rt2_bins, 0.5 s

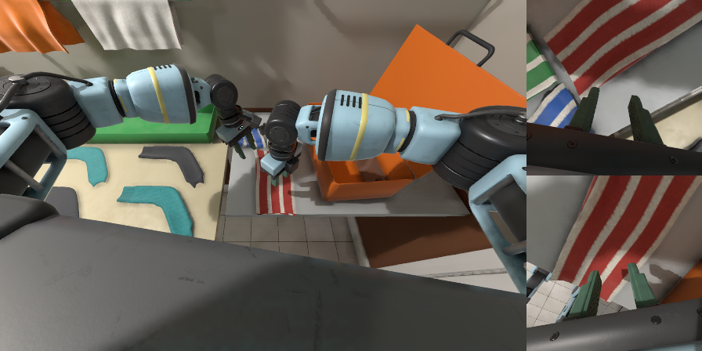R 469 5 851, -1 -4 -100, 82 -57 2, 36. L 558 126 852, -4 -27 -96, -81 57 -12, 40. Base. Head 9 57. Camera 179 11 1307, 53 9 -84, 16 -99 0

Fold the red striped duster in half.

0 142 119 119 125 132 194 171 108 111 120 129 141 191 156 128 128 128 128 128
